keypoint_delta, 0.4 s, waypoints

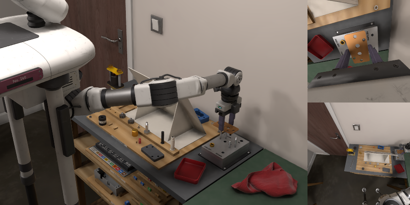R 305 882 1354, 0 100 0, 74 0 67, 54. Base. Camera 1018, 0 50 87, 100 0 0

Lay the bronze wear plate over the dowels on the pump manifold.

R511509488508501506494500492 B500500500
